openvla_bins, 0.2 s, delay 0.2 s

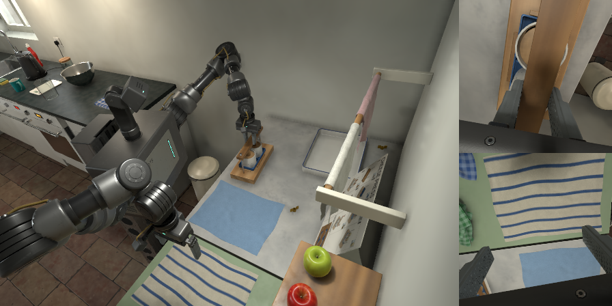R -141 266 787, 15 74 66, -88 -20 42, 110. L 102 -59 1362, 15 74 66, -88 -21 43, 31. Base. Camera 1026, -14 -74 -66

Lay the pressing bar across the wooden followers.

128 128 128 128 128 128 255 128 128 128 128 128 128 57 128 128 128
